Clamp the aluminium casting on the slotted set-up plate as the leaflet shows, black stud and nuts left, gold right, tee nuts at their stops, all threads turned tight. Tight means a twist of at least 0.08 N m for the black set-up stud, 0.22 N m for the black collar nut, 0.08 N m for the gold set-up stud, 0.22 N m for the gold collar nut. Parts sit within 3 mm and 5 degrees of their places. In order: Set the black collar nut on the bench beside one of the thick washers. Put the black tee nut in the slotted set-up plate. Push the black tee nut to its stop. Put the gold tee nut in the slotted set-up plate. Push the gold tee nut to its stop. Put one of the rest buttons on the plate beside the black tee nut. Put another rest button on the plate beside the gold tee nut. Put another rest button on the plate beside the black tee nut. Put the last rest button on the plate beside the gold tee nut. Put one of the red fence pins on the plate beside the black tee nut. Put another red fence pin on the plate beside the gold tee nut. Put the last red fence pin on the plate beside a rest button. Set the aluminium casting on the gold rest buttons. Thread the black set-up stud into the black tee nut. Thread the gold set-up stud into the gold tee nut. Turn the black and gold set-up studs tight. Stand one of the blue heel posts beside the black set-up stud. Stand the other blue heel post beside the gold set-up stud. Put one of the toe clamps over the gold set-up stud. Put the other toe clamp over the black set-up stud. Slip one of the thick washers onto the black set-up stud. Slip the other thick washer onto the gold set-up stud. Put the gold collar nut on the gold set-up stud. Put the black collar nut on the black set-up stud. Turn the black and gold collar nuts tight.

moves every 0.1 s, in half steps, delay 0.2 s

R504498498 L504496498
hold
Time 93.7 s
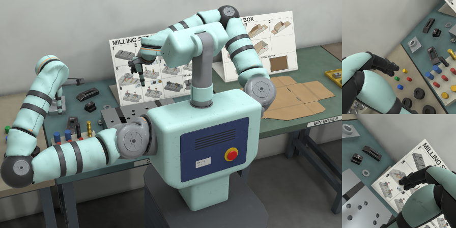C537 R479718595500600500458500591081t513490603i518589604m503590605e557658601 L417704531500600500542500409080t513510603i518411604m503411605e412698448

R502496500i501500500
R502496500m501500500
Ri502500500m502500500
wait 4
R504500498500498500500 L502498500
R502512490500490500500 L494510508500496500500
R499526482500480500500t500502501i500495501m500497500 L485524519500490500500
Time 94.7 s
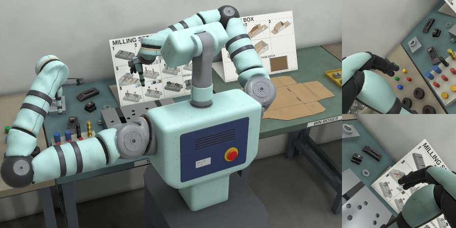C537 R479718595500600500458500591081t513490603i520589604m505590605e557658601 L417704531500600500542500409080t513510603i518411604m503411605e412698448

R499546470500464502500t500508501i500489501m500492500 L473542531500484502500
R498566460500452502500t500512501i500486501m500488500 L464556541500478502500
R496576456500446500500t500511501i500488500m500488500 L458564548500474500500
R496578454500442500500t500509500i500489500m500488500 L454568550502474500500
R496578452498442500500t500505499i500496500m500488500 L454568548502474502500
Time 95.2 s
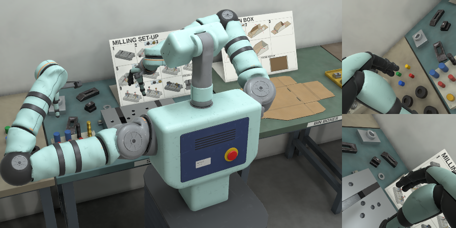C537 R478728589500600500437500577073t513495604i520578606m505582605e557664605 L411714538500600499552499415080t513510603i518411604m503410605e411697450

R496580452498442502500t500503498i500496500m500495500 L458564546502476502500
R496580452500442502500t500507499i500497500m500496500 L469548535502480502500
R496578452500442500500t500507500i500495499m500496499 L481530523502486502500
R496576454498444500500t500501500i500498500m500498500 L492512510
R496572458498448502500t500502500i500499500m500499500 L498502500
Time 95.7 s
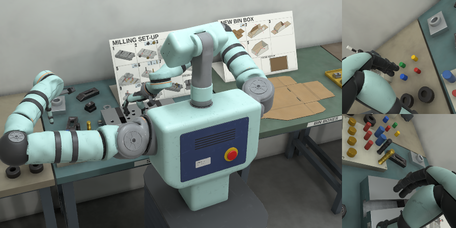C537 R476753575500600500404500527047t513508604i520567606m505568605e553684611 L398732551501600500571499429080t513510603i518411604m503410605e408687460

R499554466500460502500t501515498i500494499m500494499 L502496498500500502500
R499534478500474500500t500502500i500501500m500501500
R500516490500488500500m500501500
R502504496500494502500m500503501
hold
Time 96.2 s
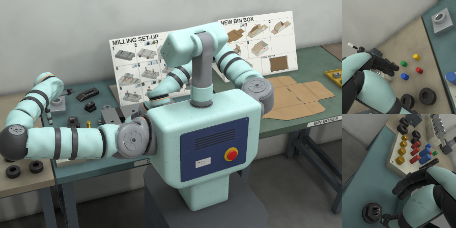C537 R475768566500600500400500491033t513518604i520563605m505563605e550693611 L397734552500600500572500430080t513510603i518411604m503410605e408686461

R504498498500500500500
R502498498
hold
hold
hold
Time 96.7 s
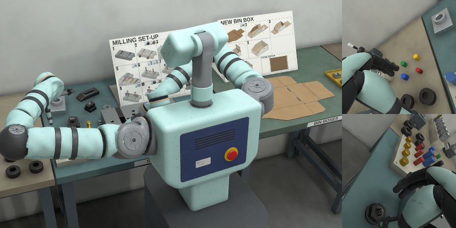C537 R475769566500600500401500489042t513512604i520567605m505567606e550694611 L397734552500600500572500430080t513510603i518411604m503410605e408686461

R504496500
R506494498 L506494498
L506492498
hold
hold
R502508500
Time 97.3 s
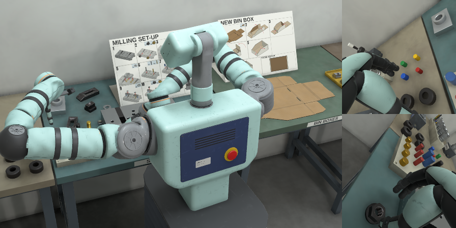C537 R475769566500600500401500489042t513512604i520567605m505567606e550693611 L398733552500600500572500430080t513510603i518411604m503410605e408686460

R500522502500502500500
R500536500
R502542500
R504536500
R504526500
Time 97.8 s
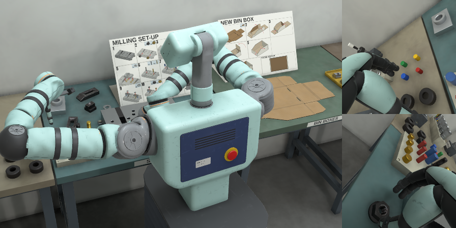C537 R475774566500600500401500490042t513512604i520567605m505567606e549697611 L398733552500600500572500430080t513510603i518411604m503410605e408686460

R502514500
hold
hold
Rt500504500i500497500m500497500
Rt500506500i500495500m500495500
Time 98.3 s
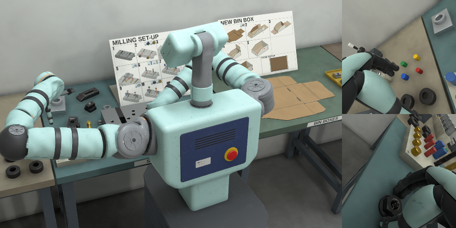C537 R475780566500600500401500490042t513512604i520567605m505567606e549703611 L398733552500600500572500430080t513510603i518411604m503410605e408686460

Rt500506500i500495500m500494500
Rt500505500i500495500m500494500
Rt500504500i500495500m500494500
Rt500504500i500495500m500494500
Rt500504500i500495500m500494500
Rt500499500i500495500m500499500
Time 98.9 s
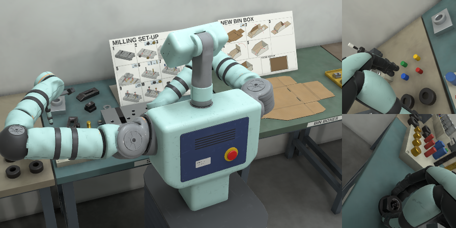C537 R475780566500600500401500490028t513519605i520560605m505559606e549703611 L398733552500600500572500430080t513510603i518411604m503410605e408686460

Ri500495500
Rt500505499i500499500m500497499
Rt501513498i499497499m500494498
Rt502519496i499494498m500491497
Rt502519495i499493497m500490496
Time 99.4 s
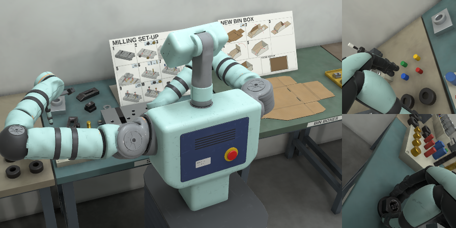C537 R475780566500600500401500490025t513518605i520555606m505556606e549703611 L398733552500600500572500430080t513510603i518411604m503410605e408686460

Rt501519495i499492498m499489496
hold
hold
R502478498
R504458500
R508444502500504500500
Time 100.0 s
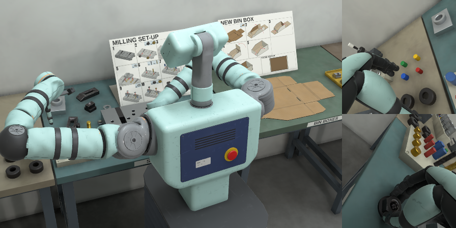C537 R475780566500600500401500490023t512520605i520554606m505556606e549703611 L398733552500600500572500430080t513510603i518411604m503410605e408686460

R514436505500510500500t502516496i499493498m501490496
R529442517500522500500t502517495
R545456526498536500500t502518495i499492498m500489496
R555474530498542500500m499489495
R559488534500544500500i499492497m499488495
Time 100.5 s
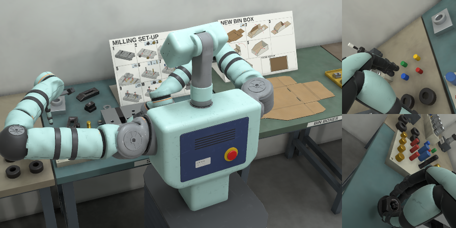C537 R478767568500600500400500499022t512520605i520555606m505556606e553692612 L398733552500600500572500430080t513510603i518411604m503410605e408686460

R559494534502546500500
R559496536502548500500
R561498536500548498500
R561500534500548498500e524482503
R559500534500548498500e504448492
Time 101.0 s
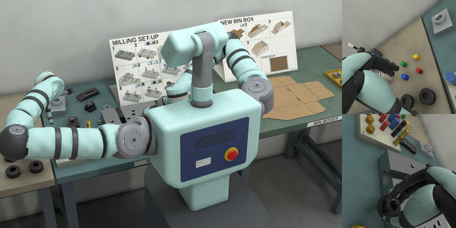C537 R493763578499600500408499540022t513521605i520555605m505556606e565690616 L398733552500600500572500430080t513510603i518411604m503410605e408686460

R559498536500548500500e495428484
R561496536502546500500e499442484
R561496534500546498500e516470493
R561498536500548498500e522488499
R561498538500548498500
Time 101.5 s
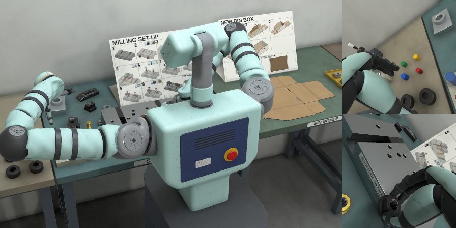C537 R509763587499600500434499575022t513521605i520554605m505556606e568678614 L397733552500600500572500430080t513510603i518411604m503410605e408687460

R561500536500548498500 L504498500
R561498536502548498500
R559498536502546498500
R559498536500546500500
R561498534500548500500
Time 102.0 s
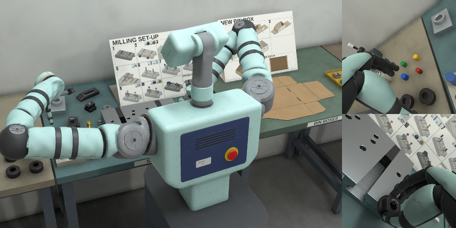C537 R525763597499600500474500596022t513521605i520554605m505556606e577676614 L398733552500600500572500430080t513510603i518411604m503410605e408686461

R561500534500548498500
R561504536502548498500
R559512536502546500500
R551532528500538500500
R539550523500530500500t502515496i499493498m500490495
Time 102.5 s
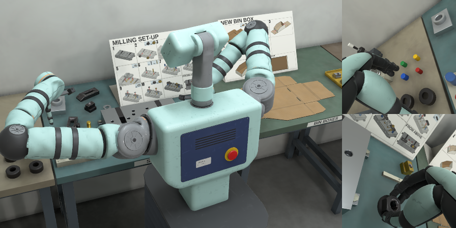C537 R541764607500600500518500598022t513521605i520554605m505556606e589677614 L398733552500600500572500430080t513510603i518411604m503410605e408686460

R523550513500518500500t503517495m500489495
R508540504t503518495i498492498
R502524498t502518495
R502508496t501515496i499493498m500490496
R502500498t500513497i499495499m500491497
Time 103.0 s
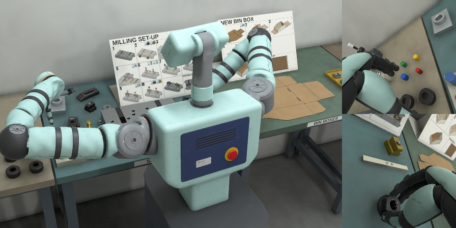C537 R549775613500600500540500592022t514520605i520555605m505555606e591685616 L398733552500600500572500430080t513510603i518411604m503410605e408686461

hold
Rm500491496
Ri499494498
hold
R502502498
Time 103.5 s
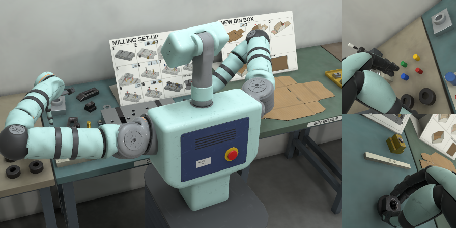C537 R549777613500600500540500592022t513520605i520555606m505556606e591687616 L398733552500600500572500430080t513510603i518411604m503410605e408686460

R502506498
R502508498
R502508500
R502508500
R502506498
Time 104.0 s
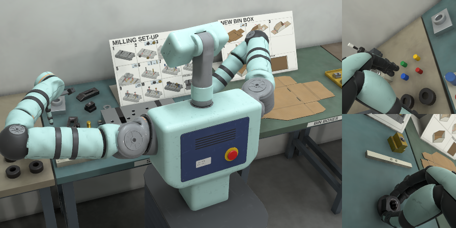C537 R549778613500600500540500592022t513520605i519555605m505555606e590688617 L398733552500600500572500430080t513510603i518411604m503410605e408686460

hold
Rt501514497
Rt501516496m500490496
Rt501518495i499493498m499489495
Lm500501500
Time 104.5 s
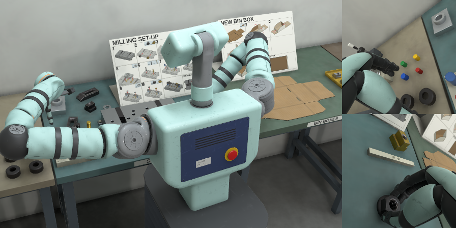C537 R549780612500600500540500592022t513520605i519554605m505555606e590689617 L398733552500600500572500430080t513510603i518411604m503410605e408686460

Li498500500m500516499
Li496500500m500537488
Li496500500m501547468
Li497500500m502536463
Lm501516473
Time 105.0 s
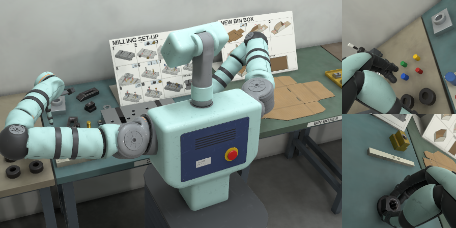C537 R549780613500600500540500592022t513520605i519555605m505555606e590689617 L398733552500600500572500430073t513510603i515411604m503438599e408686460

Lm501504488
Lm500502494
Rt500517495i500493498 Lm500500496
Rt500508498i500497499m500495498 Lm500500497
Rt500499500i499500500m500501500
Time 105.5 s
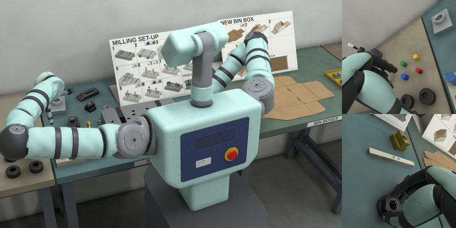C537 R549780613500600500540500592022t513520605i519555605m505555606e590689617 L398733552500600500572500430060t513511603i513411604m505464565e408686460

Ri499501500
Rt501498500i500502500m500502500
Rt500498500i500502500m500503500
Rt500497500i500503500m500504500
Rt500493500i500509500m500509500
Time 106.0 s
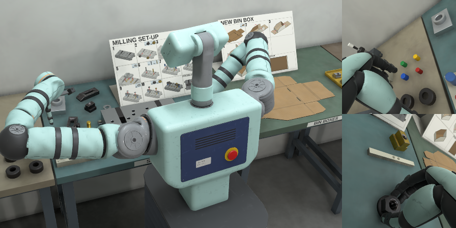C537 R549780612500600500540500592026t513518605i519557605m505557606e590689617 L398733552500600500572500430060t513511603i513411604m505463563e408686460

Rt500495500
Ri501506500m501505500
hold
hold
hold
hold
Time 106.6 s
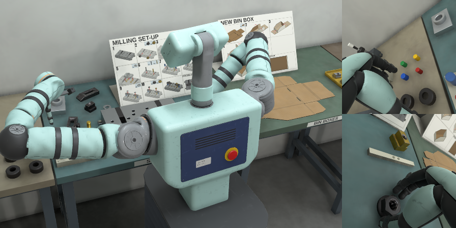C537 R549780613500600500540500592041t513512605i520566605m506566606e590689617 L398733552500600500572500430060t513511603i513411604m505463563e408686460

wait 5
R502488500
R502474500
R500450500500498500500
R498426500500494500500
R494412502502484500500
R486408505502472500500
